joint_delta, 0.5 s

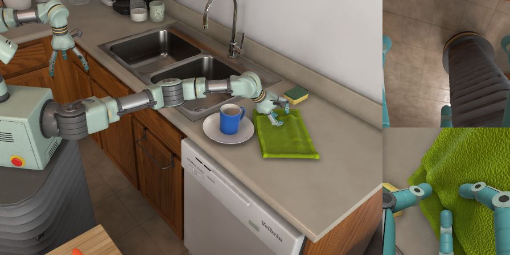R joints 84 44 78 44 102 67 -41, 393 -917 29, 26 -63 -73, -28 68 -68, 41, tips 0 -30 146, 24 14 146, -24 14 146. L joints 112 9 -91 82 -108 117 -56, 489 -14 130, 0 0 -100, 0 -100 0, 142, tips 0 82 147, 71 -41 147, -71 -41 147. Torso joints 285. Camera -858 -703 936, 78 9 -62, 12 -99 1

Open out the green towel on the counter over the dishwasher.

R495498509519507504478468t500516496i482489494m519489494
